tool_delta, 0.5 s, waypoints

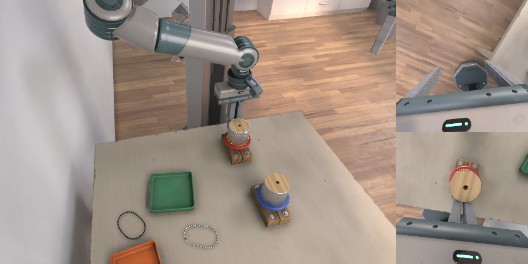R 119 594 640, 0 100 0, -96 0 -28, 8. L 608 390 824, 0 100 0, -69 0 -72, 128. Base. Camera 665, 1 70 72, 100 -1 0

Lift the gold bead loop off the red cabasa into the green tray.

R500500501500500500497 L500500500500500500500 B500500500
